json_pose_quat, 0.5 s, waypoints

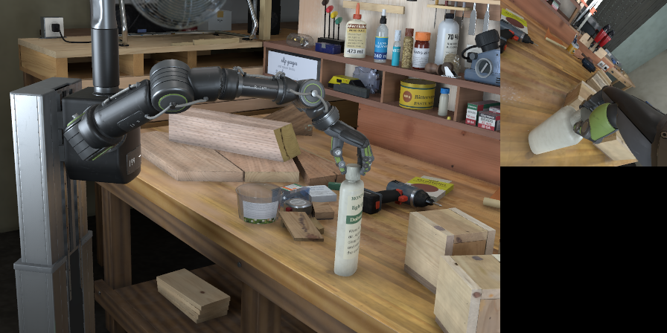R 659 -33 261, 6 -1 -100, 96 28 5, 26, tips 16 33 112, 25 76 114, 6 76 114, -11 71 111, -28 72 99. Camera 701 -1643 731, -17 94 -29, 98 18 3
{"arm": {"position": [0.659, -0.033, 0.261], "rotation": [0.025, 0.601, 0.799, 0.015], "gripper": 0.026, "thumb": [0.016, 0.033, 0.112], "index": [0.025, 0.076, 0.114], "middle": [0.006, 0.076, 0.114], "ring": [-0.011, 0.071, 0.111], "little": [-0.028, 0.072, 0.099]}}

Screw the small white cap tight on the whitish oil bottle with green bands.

{"arm": {"position": [0.658, -0.030, 0.246], "rotation": [0.020, 0.639, 0.769, 0.008], "gripper": 0.010, "thumb": [0.021, 0.064, 0.097], "index": [0.024, 0.060, 0.112], "middle": [0.006, 0.064, 0.111]}}
